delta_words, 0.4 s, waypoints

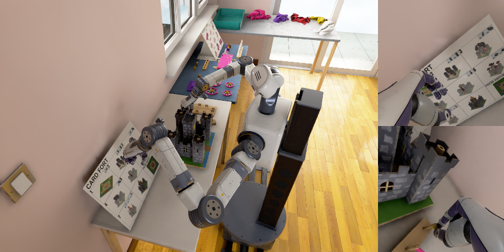R -28 993 1254, 1 100 -5, -94 -1 -34, 0, tips 15 40 124, 16 52 126, 6 44 68, -10 40 60, -21 39 54. L -231 788 687, 0 100 0, 96 0 -26, 27, tips 15 -26 124, 24 -68 125, 7 -68 125, -10 -40 66, -22 -39 59. Base. Camera 1060, -1 65 76, 100 2 0

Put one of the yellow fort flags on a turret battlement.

R left 1 up 45 near 1t501508498i501492497m500500497r500501498l500501500 L open 1t500500500i500501500m500501500r500499499l501500499 B500500500
